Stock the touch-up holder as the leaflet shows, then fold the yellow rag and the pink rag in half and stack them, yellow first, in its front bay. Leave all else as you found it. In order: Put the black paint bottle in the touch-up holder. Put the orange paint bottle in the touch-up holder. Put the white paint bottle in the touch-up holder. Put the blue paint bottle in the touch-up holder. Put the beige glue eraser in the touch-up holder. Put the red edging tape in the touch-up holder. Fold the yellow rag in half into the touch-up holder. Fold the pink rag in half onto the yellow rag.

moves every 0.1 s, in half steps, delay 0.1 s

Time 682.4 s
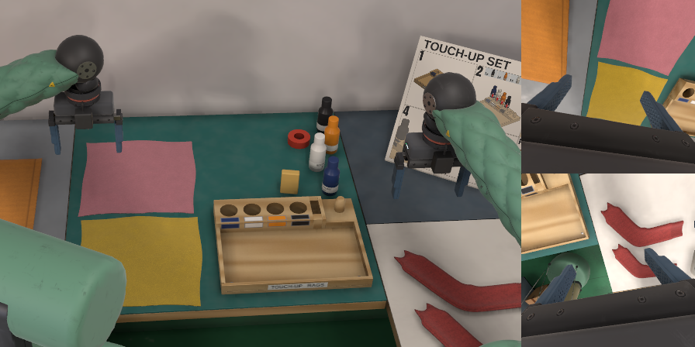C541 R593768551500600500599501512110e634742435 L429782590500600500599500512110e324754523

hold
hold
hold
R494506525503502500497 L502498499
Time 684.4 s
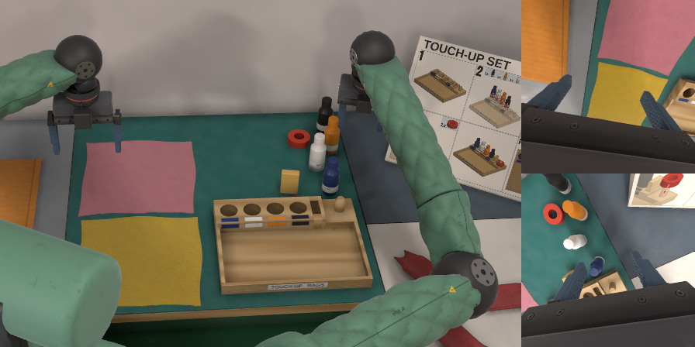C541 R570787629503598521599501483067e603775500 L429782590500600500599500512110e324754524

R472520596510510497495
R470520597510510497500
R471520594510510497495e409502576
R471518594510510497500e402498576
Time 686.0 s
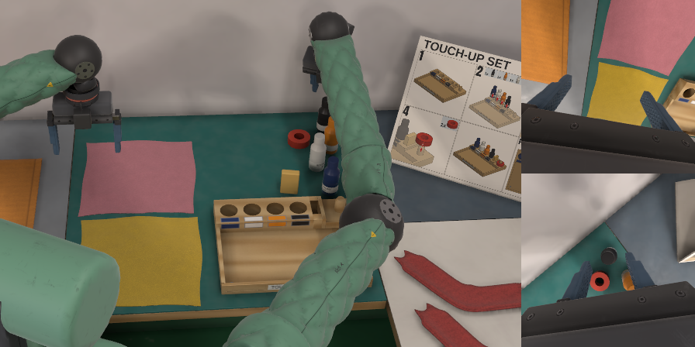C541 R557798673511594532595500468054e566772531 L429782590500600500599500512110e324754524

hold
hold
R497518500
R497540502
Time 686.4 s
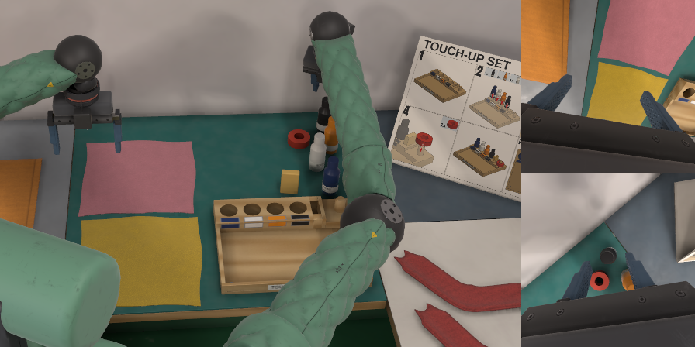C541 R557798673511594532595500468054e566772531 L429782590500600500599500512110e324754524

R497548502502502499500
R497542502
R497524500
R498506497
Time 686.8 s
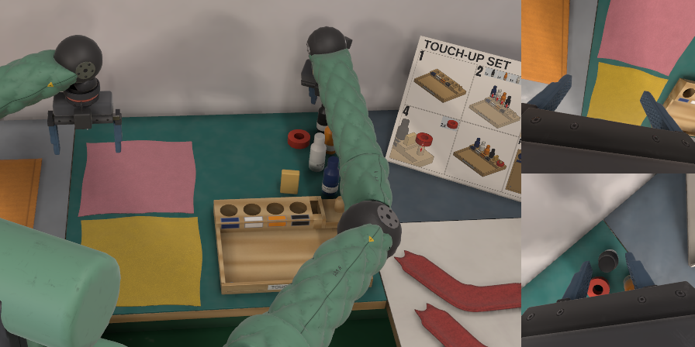C541 R557808674511594533594500467054e565776531 L429782590500600500599500512110e324754524

hold
hold
R498496497500500500460
R499496498500500500460
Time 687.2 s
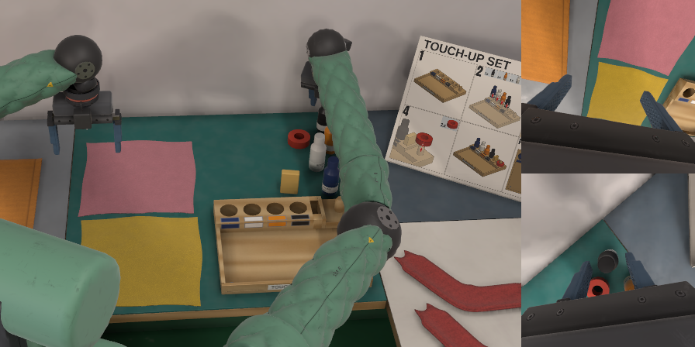C541 R557809674511594533594500467054e565776531 L429782590500600500599500512110e324754524

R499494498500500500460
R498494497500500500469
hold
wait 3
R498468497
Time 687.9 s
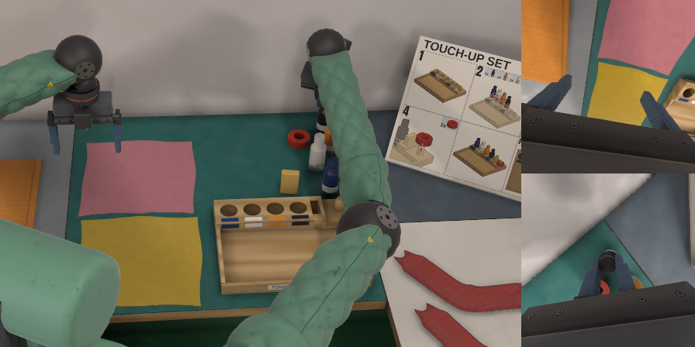C541 R557809674511594532594500467023e565776531 L429782590500600500599500512110e324754524

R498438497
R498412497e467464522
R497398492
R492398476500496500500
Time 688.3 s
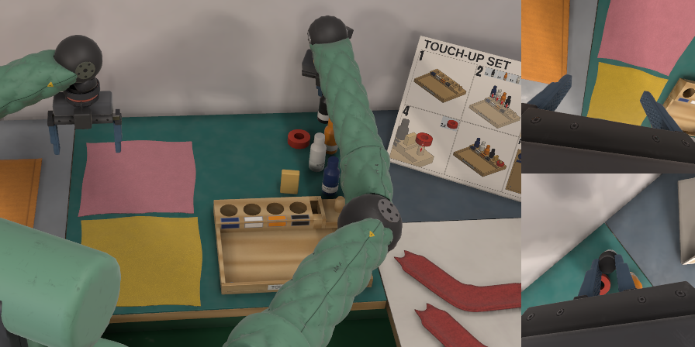C541 R557799675511594533594500467023e565772532 L429782590500600500599500512110e324754524

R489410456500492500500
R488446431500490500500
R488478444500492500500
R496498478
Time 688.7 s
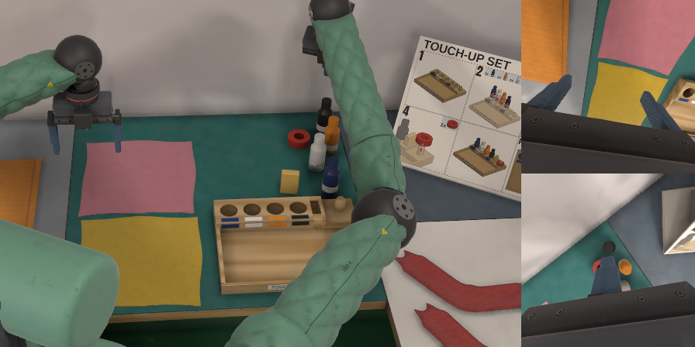C541 R555781665510594534596500472000e573768528 L429782590500600500599500512110e324754524

hold
R496498498500500500515
R500508503
R505524514500504500539
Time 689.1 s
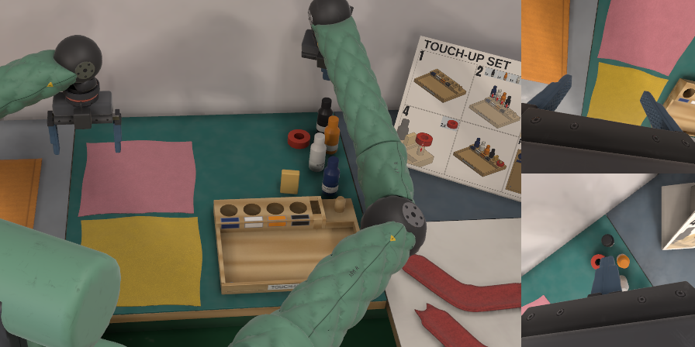C541 R554781663510594533596500473000e575769527 L429782590500600500599500512110e324754524

R506546528500506500500
R506560538500506500522
R505558534500506500500
R505548526500506500500
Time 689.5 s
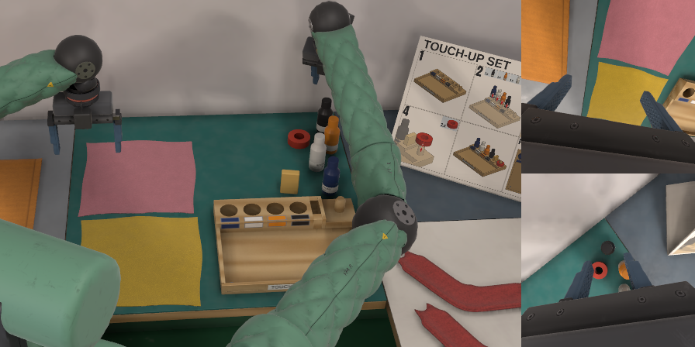C541 R556791669510594533595500470054e570770529 L429782590500600500599500512110e324754524

R504524515
R500506503
hold
hold
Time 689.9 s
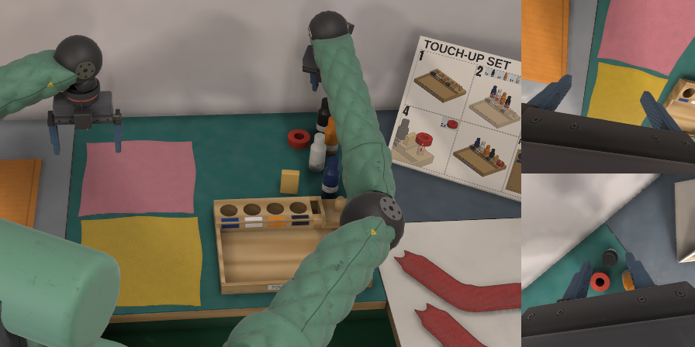C541 R557798674511594532595500468054e566771531 L429782590500600500599500512110e324754524

R498516497
R496540498
R496550498
R496542498
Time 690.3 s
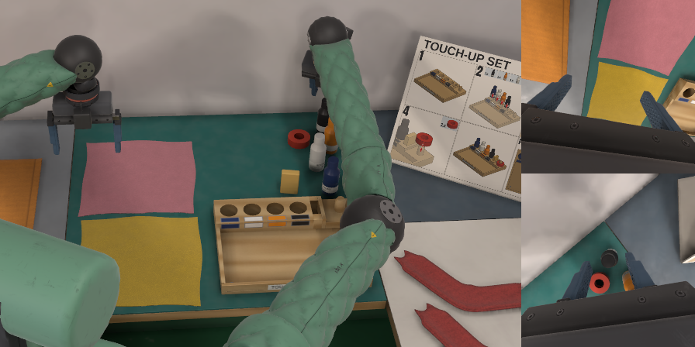C541 R557803674511594532595500468054e566773531 L429782590500600500599500512110e324754524

R498522497
hold
hold
R498496497
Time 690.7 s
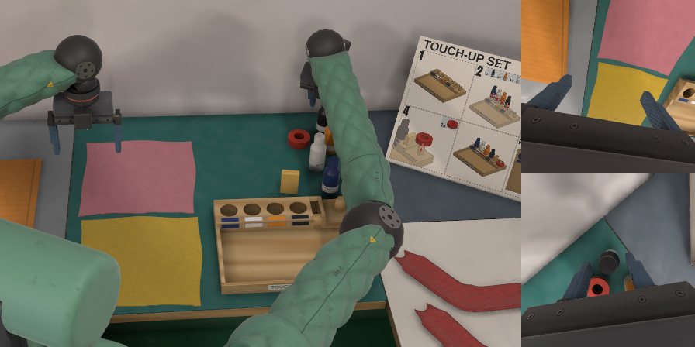C541 R556809674511594532595500468054e566776530 L429782590500600500599500512110e324754524

R499496498500500500460
R499496498500500500460
R498496497500500500460
R498496497500500500476
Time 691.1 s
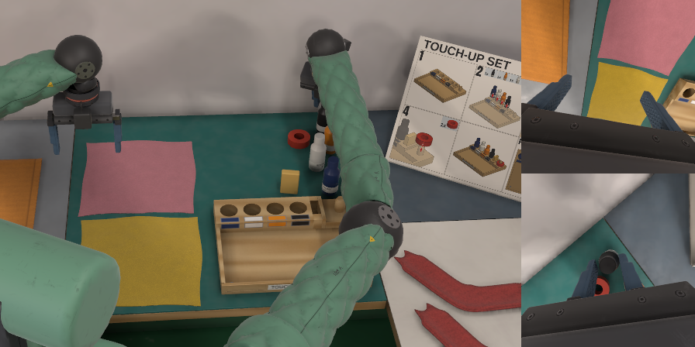C541 R556809674511594532595500468024e566776531 L429782590500600500599500512110e324754524

hold
hold
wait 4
R495496496e468506514
hold
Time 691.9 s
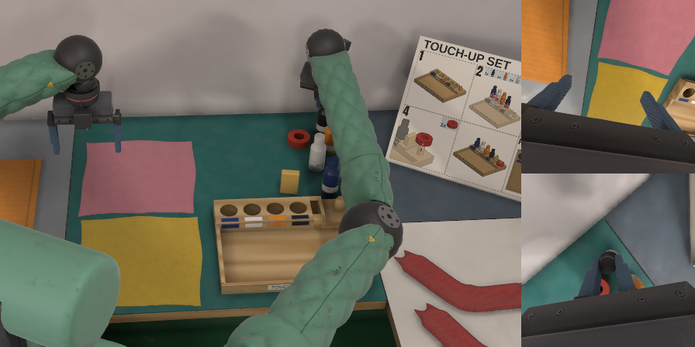C541 R556809674511594532595500468023e566776531 L429782590500600500599500512110e324754524

hold
hold
R498470497
R498440497
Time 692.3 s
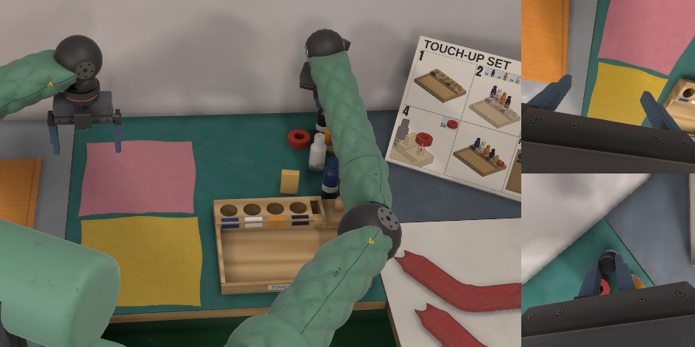C541 R556809674511594532595500468023e566777531 L429782590500600500599500512110e324754524

R498410497
R497396492
R495398476502496499500
R492408456500492500500
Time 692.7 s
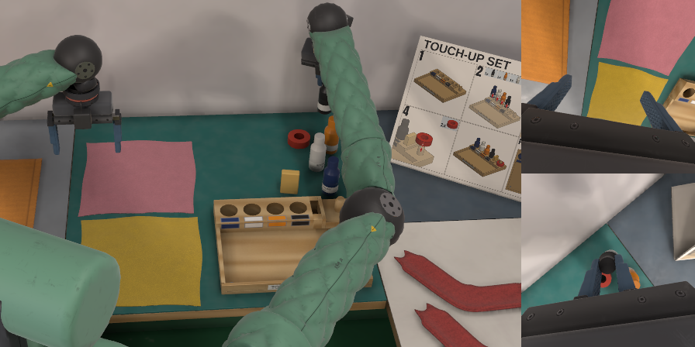C541 R555790673511594532595500468023e566769532 L429782590500600500599500512110e324754524

R486442428500490500500e536514475 L500496497
R479472406501486502500
R479496396498484501500
R477498392498482501500
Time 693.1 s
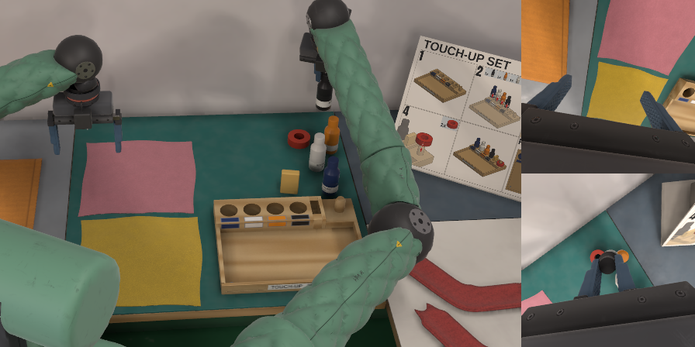C541 R552780657509593534597500477023e578770524 L429782590500600500599500512110e324754524

R474498392498482501500
R474496392498484501500e550526450
R477498392498484501500e544526452
R477500392498484501500
